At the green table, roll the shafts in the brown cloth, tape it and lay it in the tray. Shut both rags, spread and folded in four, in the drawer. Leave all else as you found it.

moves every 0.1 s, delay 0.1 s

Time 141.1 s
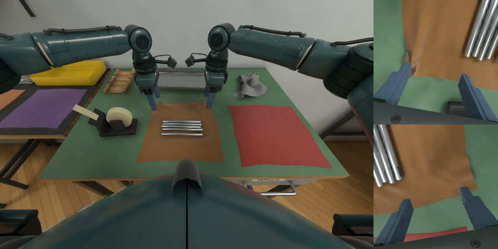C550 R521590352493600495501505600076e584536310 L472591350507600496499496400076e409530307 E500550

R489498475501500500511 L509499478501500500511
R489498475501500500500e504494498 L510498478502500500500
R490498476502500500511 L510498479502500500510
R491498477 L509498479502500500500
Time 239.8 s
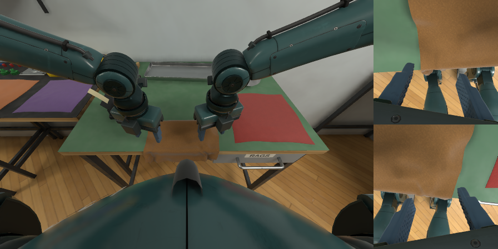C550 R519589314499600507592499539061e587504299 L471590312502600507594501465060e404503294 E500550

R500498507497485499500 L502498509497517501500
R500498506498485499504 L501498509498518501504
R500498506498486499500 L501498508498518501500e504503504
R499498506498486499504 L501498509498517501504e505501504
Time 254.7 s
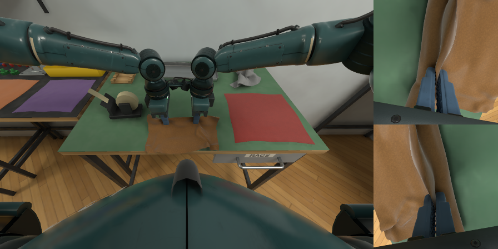C550 R509598336493600500501500600004e579521309 L481599334507600500499500400004e413519306 E500550

R500498501 L500497500
R500498501501500500497 L500498500
L500498500
R500499500500500500500
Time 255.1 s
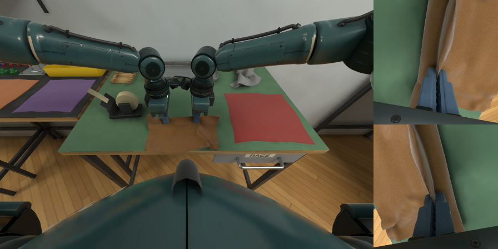C550 R509597336493600500501500600002e579521309 L481598334507600500500500400003e412519306 E500550

R500499500500500500506 L500499500501501500506
hold
R500500500500500500506 L500499500500500500500
hold
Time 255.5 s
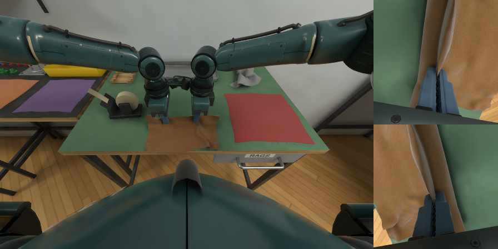C550 R509597336493600500501500600003e579521309 L481598334507600500499500400003e412519306 E500550

hold
hold
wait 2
L500499500499500500500
R500499502499500500500 L500499502
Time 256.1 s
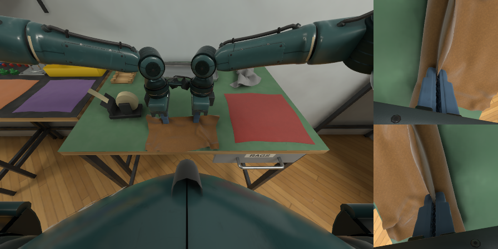C550 R509597336493600500501500600003e579521309 L481598334506600500499500400003e412519306 E500550

R500498504497500500500 L500498504497500499500
R500498506496500500500 L500497505496500499500e504501502
R499498506495500501500 L501497506495500500500e505500502
R500498507495500501500 L501497507495501500500
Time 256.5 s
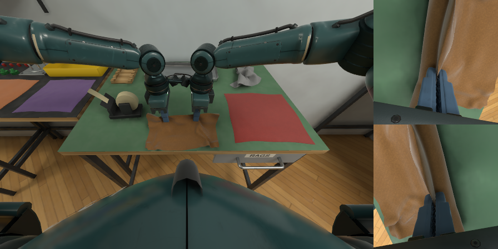C550 R509597338493600494501506600003e578523310 L481598336507600494499494400003e414519307 E500550

R500498507496500500500 L501498507495501500500
R499499507496500500500 L500497507495500499500
R499499507495500500500 L500497507495500499500
R500499507495500500500 L500499507495500500500
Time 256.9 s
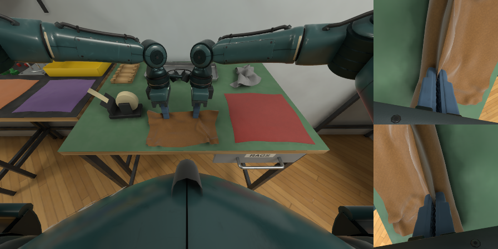C550 R509596341493599487501513599003e575525311 L481597339508599486499487401003e416522308 E500550

R500499507495500500500 L501500507495500500500
R500500507495500500500 L501499507496500500500
R500500508496500500500 L500500507496500500500
R500501508496500500500 L500500507495500500500
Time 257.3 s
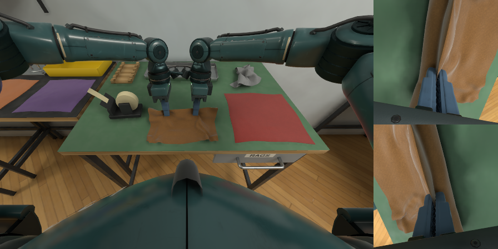C550 R509596344493598480501521598003e572528312 L482597342507598480499480402003e419524310 E500550

R499501507495500500500 L500500507494500500500
R500501507495501500500 L500501508495500500500
R500502507495500500500e489505502 L501502507495500500500
R500503506494500500500e487505502 L500502507494500500500
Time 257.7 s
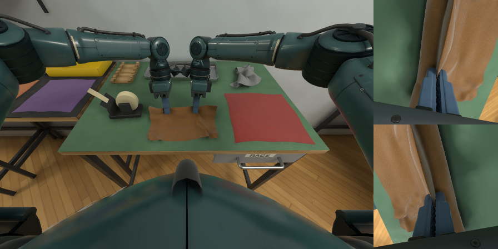C550 R509597348493596472501528596003e568531313 L482598346507596472499472404003e424528312 E500550

R500503507494500500500 L500502506494500500500
R500504507494500500500 L500503506494500500500
R500505506495500500500 L501504506494500500500
R499506506495500500500 L500505507495500500500
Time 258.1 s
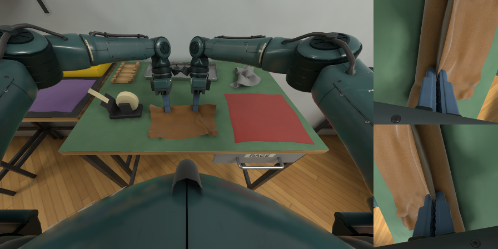C549 R509598350493593464501537593003e561534315 L482599349507593463499463407003e429532314 E500550

R500507506495500500500 L500506506495500500500
R500509505495500500500 L500508505495500500500
R500510504 L500508504497500500500
R500510503498500500500 L500509503498500500500
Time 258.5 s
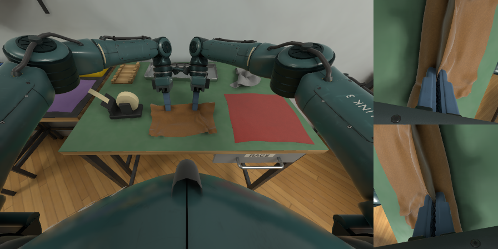C549 R509598353493590457501543590003e555538315 L482599351507590457499457410003e434535316 E500550

L500509503
hold
hold
hold
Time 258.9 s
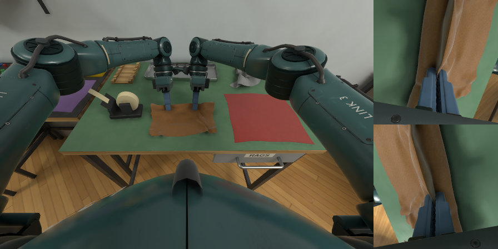C549 R509598353493590456501544590003e553539315 L482599351507589456499456410003e435536316 E500550

hold
hold
hold
hold
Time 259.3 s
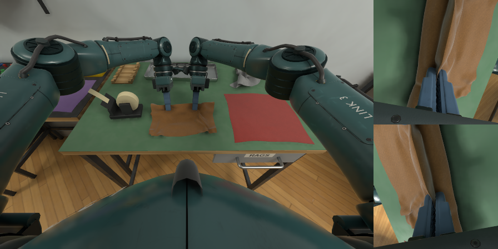C549 R509598353493590456501544590003e553539315 L482599351507589456499456410003e435536316 E500550

hold
hold
hold
hold
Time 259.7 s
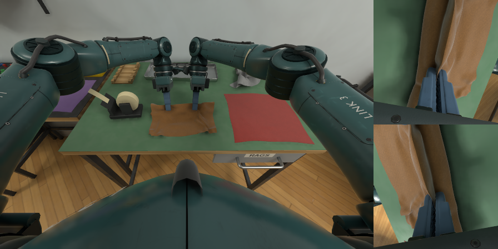C549 R509598353493590456501544590003e553539315 L482599351507589456499456410003e435536316 E500550

hold
R500508502501501500490 L500507502501500500490
R500506502 L500506502
R500505502 L500505502
R500504502 L500503501
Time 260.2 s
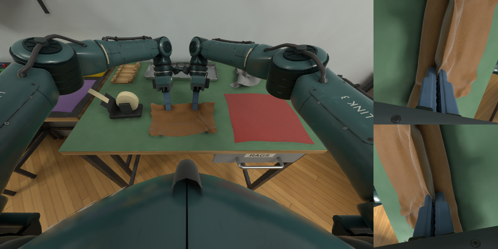C549 R509598353493590457501544590002e554538315 L482599351507590456499456410002e435535316 E500550

R500502502 L500502501
R500501501 L500501501
R500500501 L500500501
R500499501 L500499500
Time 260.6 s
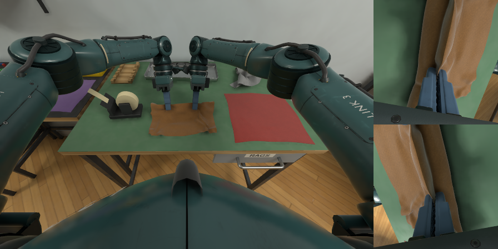C549 R509598353493590457501543590002e554538315 L482599351507590456499456410002e435535315 E500550

hold
L500499500
hold
hold
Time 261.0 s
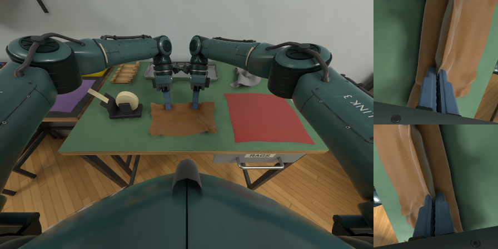C550 R509598353493590457502543590002e555538315 L482599351507590457499457410002e435535315 E500550

hold
R500500500500500500510 L500500500500500500510
hold
R500500499501500500500 L499500499
R500500499502500500510 L499500499501500500510
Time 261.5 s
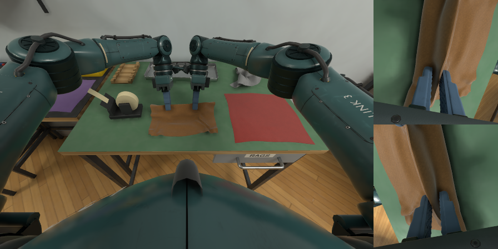C550 R509598353493590457501543590012e555538315 L482598351507590457499457410012e434535315 E500550

R500499499503500500500 L499499499503500500500e494491498
R500498498504500500512 L500498498505500500512e491490498
R501496498507500500500 L500495498507500500500e487489497
R500494497509500500512 L500494497509500500512e484487496
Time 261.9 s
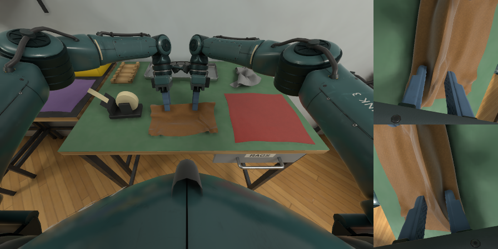C550 R509597352493592462501538592033e560534314 L482598350507592462499462408033e430531314 E500550

R500492497510500500500 L500493497510500500500e483485494
R500492497511500500511 L500493497510500500511
R500493497510500500500e515484496 L499492498510500500500
R500493498509500500504e513484495 L499492498510500500504
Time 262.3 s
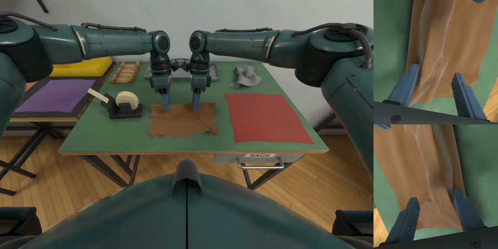C550 R509593351493597477501523597053e568528313 L482594349507597476499476403053e424524312 E500550

R500495499507500500500 L500495498507500500500
R501497499504500500500 L501497498504500500500
hold
hold
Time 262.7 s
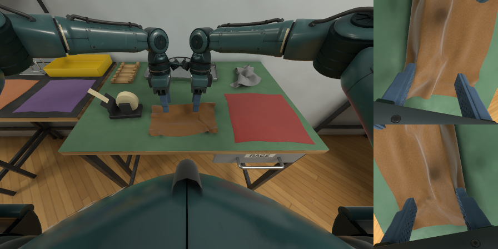C550 R509592350493599486501515599056e571525312 L482592348507599485499485401056e421522310 E500550

L500500500
L500500500
R500500500501500500497 L500500500500500500497
R500500498 L499501498501500500500
R502501495502500500491 L498501495502500500491
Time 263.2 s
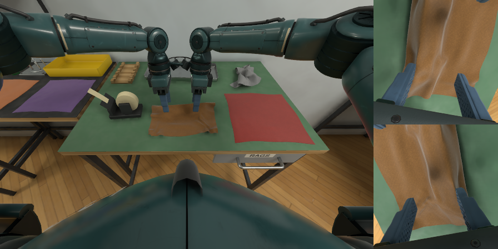C550 R509592350493599486501514599053e571524312 L482592348507599485499485401053e420521310 E500550

R503502491504500500500 L497502491504500500500
R504503488505500500490 L496503487505500500490
R505503485506499500500 L495504484506500500500
R505504485506499500489 L495504485506500500489
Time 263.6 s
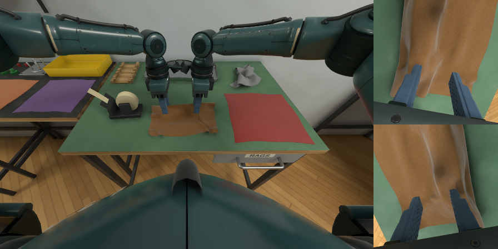C550 R510593346493599492501508600034e577522310 L480593344507599492499492400034e415520307 E500550

R505506485506500500500 L495506485506500500500
R505508487505500500492e510494495 L495509487505500500492e490495494
R504512490e507498497 L495512489e493498496
R504515492501500500497e504503499 L496515492501500500497e496503499
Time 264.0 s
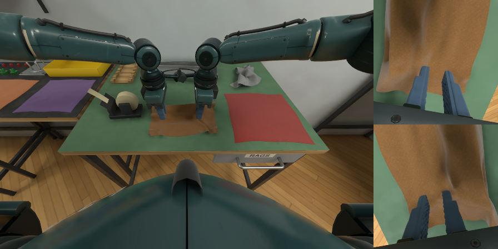C550 R512596339493600500500500600017e581520308 L478596337507600500499500400017e410518305 E500550

R503517494 L497517495e498506501
R502516496 L497516496
R501513498 L498512497
R501508500 L499508499
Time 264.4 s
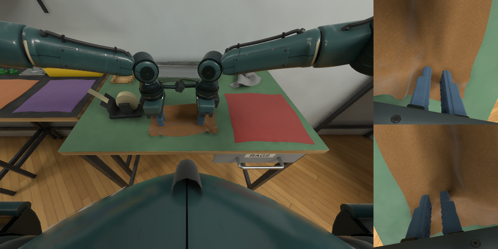C550 R514603337493600501501499600014e582523309 L477603335507600500499500400014e410520305 E500550

L500504500
R500501500
hold
hold
hold
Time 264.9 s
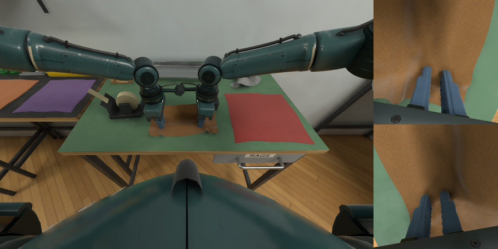C550 R514604337493600501501499600014e582523309 L477605335507600500499500400014e410521306 E500550

R500501500 L500501500
L500502500
R500502500
L500501500
R500501500 L500502500
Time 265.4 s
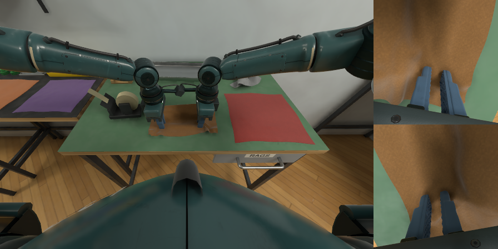C550 R514604337493600501501499600014e582524309 L477605335507600500499500400014e410521306 E500550

R500502500
L500502500
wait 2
R500502498 L500502499
R500502496 L500501496
R500502494 L500501494
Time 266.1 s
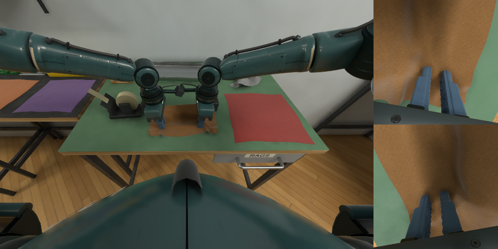C549 R514604337493600501501499600014e582524309 L477605335507600500498500400014e410521306 E500550

R500501493 L500501494
R500501493 L500501493
R500501493 L500502493
R500501493 L500501493
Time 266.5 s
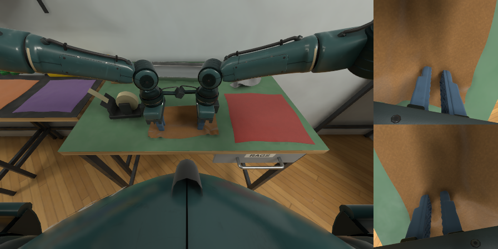C550 R513604334493600501501499600014e583523308 L477605332507600500498500400014e409521305 E500550

R501501493 L500501493
R501501494 L500502494
R500501494 L499502493
R500501495 L499501494
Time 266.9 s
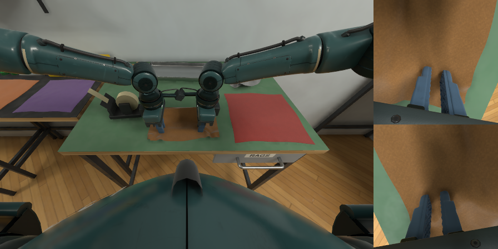C549 R514604331493600501500499600014e583523308 L477605329507600500498500400014e408521305 E500550

hold
hold
hold
R501498500500500499500 L500498500500500501500
R502494501499501498507 L499494501500499502507
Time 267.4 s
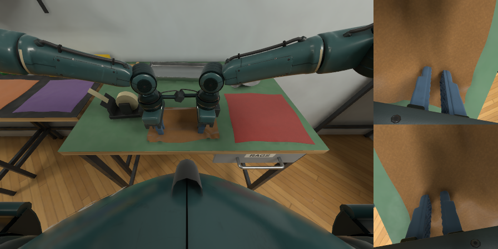C550 R514604330493600501501499600014e583522308 L477605328507600500499500400014e408520305 E500550

R503488504499501496500 L498488504500499504500
R504484507500500494519 L496484506499500506518
R505486511500500496500 L496485510
R505491515500500499516 L495490514500500501516
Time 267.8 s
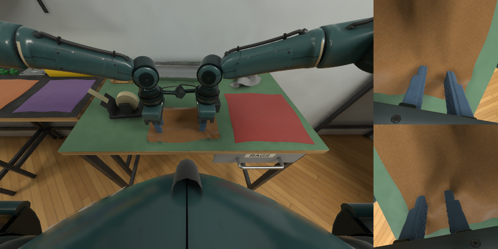C550 R515599332499600500501500600034e582520308 L475600330501600499499499400034e410517305 E500550

R506494517 L494494517
R506495517500500500516 L494495517500500501516
R506495518 L494495517e503498501
R506495518500500500517 L494495517500500500517e502498500
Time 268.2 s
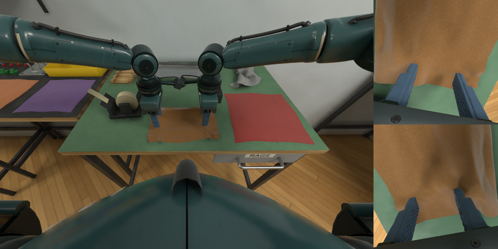C550 R518596340500600500501500600059e582520308 L473597337500600499499499400059e410517305 E500550

R506495518e497500501 L494495518
R506496518500500500516e497499501 L494495518500500500516
R506496518 L495495517
R505496516500500500507 L495496515500500500507
